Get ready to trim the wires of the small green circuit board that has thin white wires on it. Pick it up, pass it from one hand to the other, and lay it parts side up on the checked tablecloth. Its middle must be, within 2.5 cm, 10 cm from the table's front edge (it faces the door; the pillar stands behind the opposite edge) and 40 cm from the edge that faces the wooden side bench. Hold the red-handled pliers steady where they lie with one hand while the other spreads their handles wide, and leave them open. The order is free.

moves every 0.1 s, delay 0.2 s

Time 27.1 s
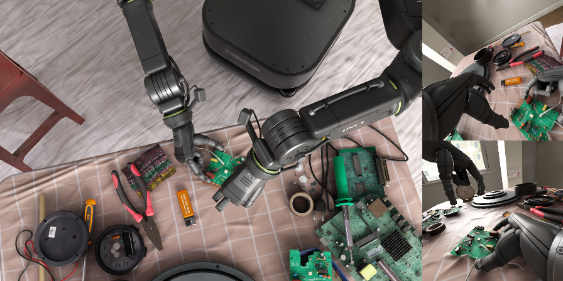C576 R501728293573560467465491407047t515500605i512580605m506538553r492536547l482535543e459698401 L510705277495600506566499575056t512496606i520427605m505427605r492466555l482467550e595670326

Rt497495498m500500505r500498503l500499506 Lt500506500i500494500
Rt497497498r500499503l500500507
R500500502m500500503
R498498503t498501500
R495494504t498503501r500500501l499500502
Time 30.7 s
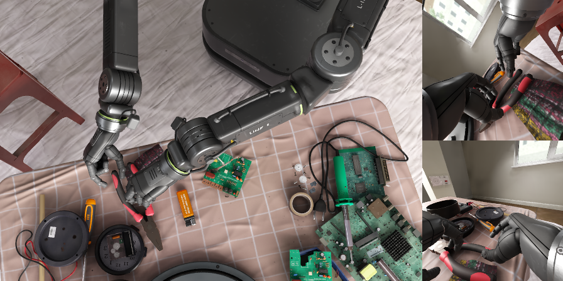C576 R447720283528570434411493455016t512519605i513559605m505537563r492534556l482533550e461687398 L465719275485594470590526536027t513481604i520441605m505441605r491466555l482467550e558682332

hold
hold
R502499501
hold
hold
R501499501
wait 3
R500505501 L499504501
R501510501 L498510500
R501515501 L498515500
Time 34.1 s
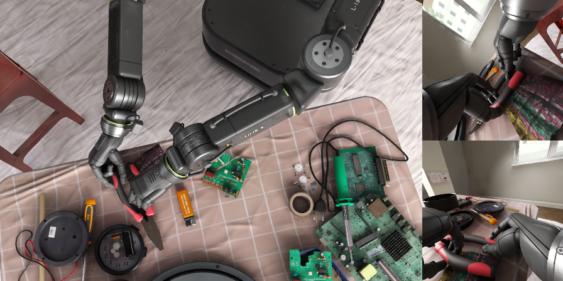C576 R447728283528569434411493455005t515527606i513551606m505537563r492534556l482533550e463691397 L464726275484594470590526536013t512477604i520452606m505452606r491466555l482467550e555687334

Ri504479490m500500497l501500498 Lt503477492i497510495m499511495
R500499502t500520492i504480492r500500498 L501498501l501500498
Rt500522491i504478490m500500497r500500498l500500498 L501496501i498511496m499511495r500500498l501500498
Rt499516494i503485494r500500498l500500498 L501494501r500500498
Rt498514495i502487495m500500498r500500498 L502494501t502479492r500500498l500500498
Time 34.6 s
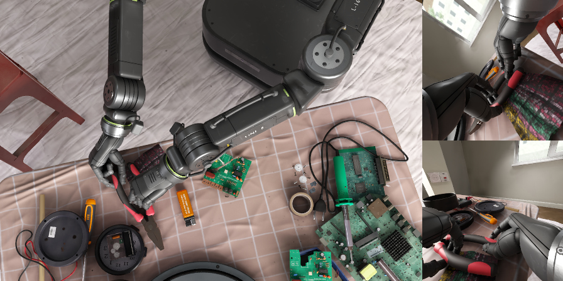C576 R447728283528570434411493455003t515528605i513549605m505537558r492533552l483533547e463691397 L464727275484594470590526535010t512475604i519453605m505453605r491466553l482467548e555687334

Rt498512496i502489496m500500498r500500498l500500498 L505494502500503500500
Rt498514495i502486495m500500498r500500498 L508496502500506500500r500500498l500500498
Rt499516494i503484493m500500498r500501498l500501498 L512497502499510500500
Rt499518493i503482492m500500498 L515498501499512500500
Rt499520492i504480491 L517498500499513500500m500512493r500499498l500499499
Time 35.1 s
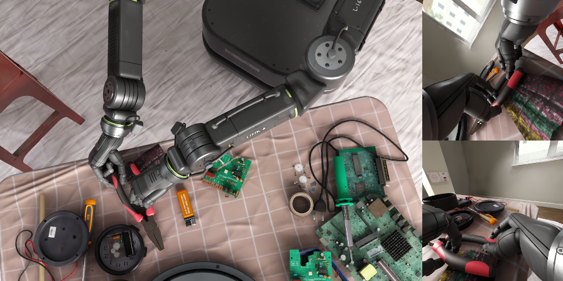C576 R447728283528570434411493455003t516528605i514550606m505537555r492533549l482533545e463691397 L465725275484594471591526534009t512474604i520453605m504452606r491466550l482467546e557686333

Rt499523491i503478490r500501499l500501499 L517498499500514500500
L517498498500514500500
L516499497500513500500
Ri503478490r499501499 L514500497500511500500t504480493m500514493r500499499l500499499
L512501497500509500500
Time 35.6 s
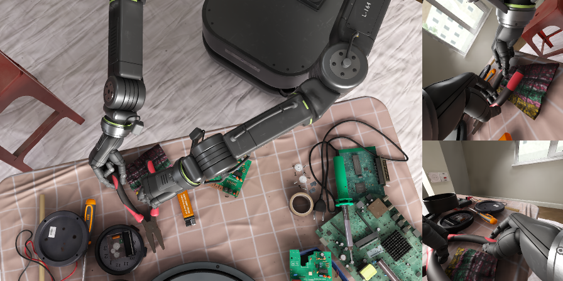C576 R447728282528570434411493455003t516528605i515550605m505537553r492535548l482535543e463691397 L470725275479594473595526518010t511475604i520453605m504451606r492465548l482466544e563689331

L509503498500506500500
L505504499
L503504500t506478492i498508496r500499500
hold
hold
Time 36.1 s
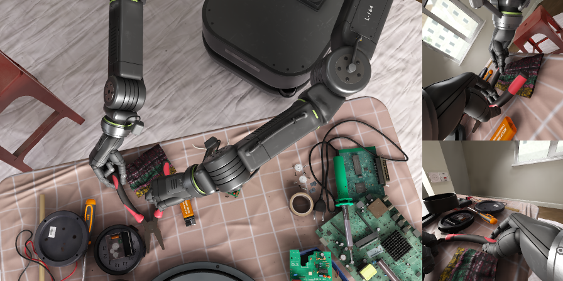C576 R448728282528570434411493455003t516528605i513549605m505537553r491536547l482535543e463691397 L473726274476594476596526506010t510475604i520455605m505451606r492464547l482465543e564691330

hold
hold
Rt499512496i502489496 Lt504488497i499504499m499507497
Rt499500500i500499500 Lt500499500i500500501m500501500
Rt500499500i500501500 Lt500501500i500499500m500499500
Rt500499500i500502500 Lt500501500i500499500m500499500
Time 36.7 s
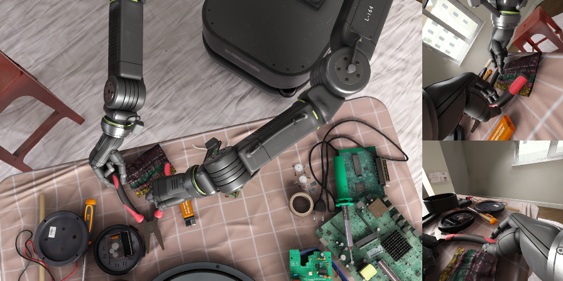C576 R448728282528570434411493455003t516528605i513549605m505537553r491536547l482535543e463691397 L473727274476594476596526506010t510476604i519454604m505451606r492464547l482465543e564691330

Rt500499500i500502500 Lt500502499i500498499m500498499
Rt500498500i500503500 Lt500503499i500498499m500498499
Rt498492499i499508500m500500503r500500502l500499503 Lt502505500i500492500m500493499r500502502l500500501
Rt496490499i499509500m500499504r500499503 Lt503505501r500501503l501502504
Rt496491499m500499507r500498506l500499505 Lt504505501m500496500r500502506l500501503
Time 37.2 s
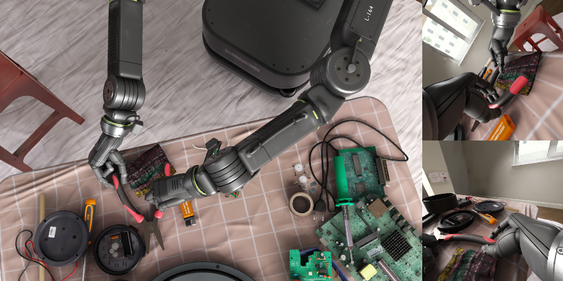C576 R447728283528570434411493455008t516525605i513552605m505537553r491536547l482535543e463691397 L474727273476594476596526506015t509478603i519451604m506448606r492464547l482465543e564691330

Rt496494499i500503500 Lt504504501m499500500
Rt496496500m500500502r500500503l500500502 Li501499500m500501500r500500503l501501502
Rt495497500m500500502r500500503l501500501 Lt504503501r500500502l501501503
R500497502m500500502r500500502l501500501 L501497502r500500502
R500492503t495498500 L502492502e502493499
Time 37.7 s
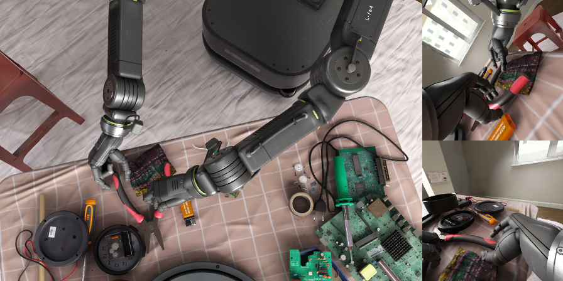C576 R447728283528570434411493455020t514516604i513561605m505536560r491534553l481534548e463691397 L474726273476594476596526506024t511480604i520444605m505443605r492466553l482467547e564691330

R498483506r500500501l500500501 L504484502t504503501l500500501
R495473509t497500501m500501501 L507474502t502502501l500500501
R492463513t502502501 L509464502t498497500
R489457517t503503501 L511457502t497495499
R487457517t503503500 L511457502
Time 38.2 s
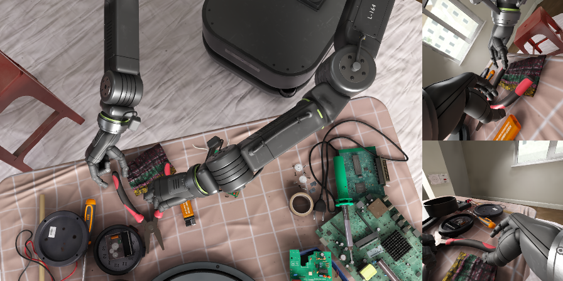C576 R446723284528570434411493455022t509515604i513561605m505536562r491534555l482533549e461689399 L475722273476594476596526506027t515483605i520444605m506443605r492466555l482467550e566688330

R487462516 L509461502t499498500
R491472512 L507472502
L504483502
R498492504
L501496501
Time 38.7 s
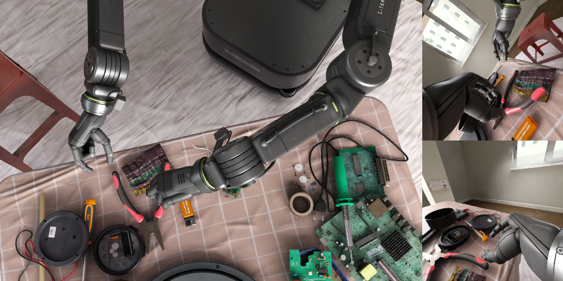C576 R442709289528570434411493455018t512518605i513561605m505537562r491534555l482533549e453681404 L478708274476594476596526506022t513478605i520444605m506443605r492466555l482467550e570682328

hold
hold
hold
hold
hold
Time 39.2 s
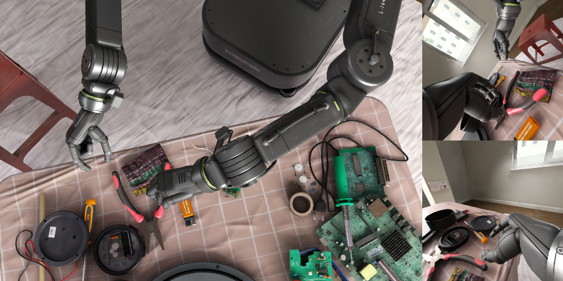C576 R442708290528570434411493455018t513518605i513561605m505537562r491534555l482533549e452680405 L479707274476594476596526506022t513478605i520444605m506443605r492466555l482467550e570681328

hold
hold
hold
hold
hold
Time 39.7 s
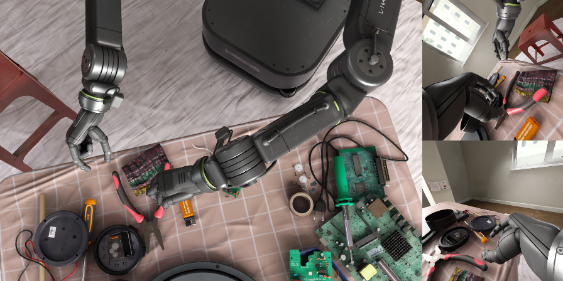C576 R442708290528570434411493455018t513518605i513561605m505537562r491534555l482533549e452680405 L479707274476594476596526506022t513478605i520444605m506443605r492466555l482467550e570681328

done
